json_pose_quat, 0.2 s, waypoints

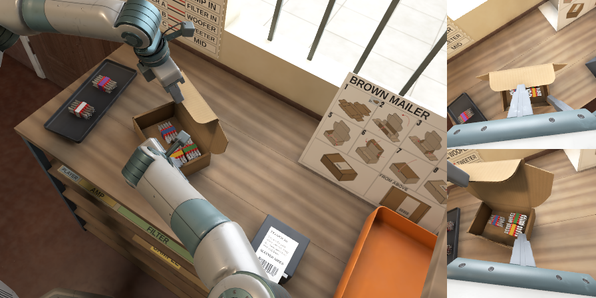R 586 136 84, 47 32 -82, 9 -94 -32, 0. L 657 239 209, 31 -2 -95, -8 -100 0, 0. Base. Camera 334 -271 888, 40 39 -83, 79 -60 10
{"right": {"position": [0.586, 0.136, 0.084], "rotation": [0.167, -0.955, -0.005, -0.247], "gripper": 0.000}, "left": {"position": [0.657, 0.239, 0.209], "rotation": [0.006, 0.987, -0.040, 0.156], "gripper": 0.000}, "base": [0.000, 0.000, 0.000]}

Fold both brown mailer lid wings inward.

{"right": {"position": [0.588, 0.132, 0.107], "rotation": [0.168, -0.956, -0.017, -0.240], "gripper": 0.015}, "left": {"position": [0.641, 0.254, 0.254], "rotation": [0.017, 0.985, -0.069, 0.157], "gripper": 0.011}}
